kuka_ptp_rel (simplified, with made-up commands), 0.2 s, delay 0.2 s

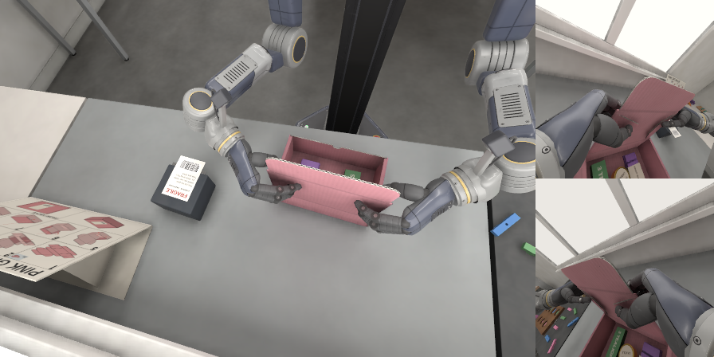R joints -4 22 23 80 62 -82 0, 535 -83 200, -14 92 -37, 99 14 -2, 5, tips 17 32 123, 23 54 125, 6 51 124, -9 48 117, -28 58 112. L joints 33 21 -34 82 76 -62 10, 536 50 199, -11 -92 -37, -99 11 2, 4, tips 16 -38 122, 20 -57 124, 3 -56 125, -12 -59 121, -27 -56 109. Torso joints 658. Base. Camera 713 -28 682, -34 -21 -92, -28 95 -11

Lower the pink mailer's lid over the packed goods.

R: PTP_REL {A1 -0.32, A2 -1.42, A3 0.31, A4 0.89, A5 1.55, A6 0.85, A7 -2.39}
R: GRIP(0.0)
L: PTP_REL {A1 0.49, A2 -1.63, A3 0.14, A4 1.22, A5 0.10, A6 0.46, A7 -2.49}
L: GRIP(0.0)
